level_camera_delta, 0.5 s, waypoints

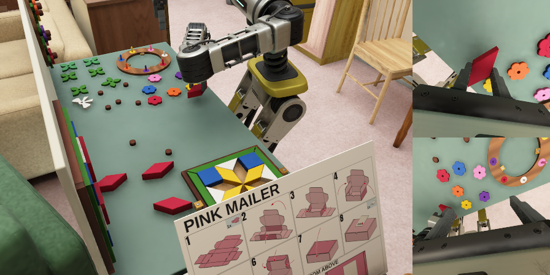R -173 480 1230, 0 100 0, -26 0 97, 110. L -30 666 1068, -1 100 0, -93 -1 38, 38. Base. Camera 731, 0 65 76, 100 0 0

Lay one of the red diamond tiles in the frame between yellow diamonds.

R500500500 L504483358500489500462 B500500500
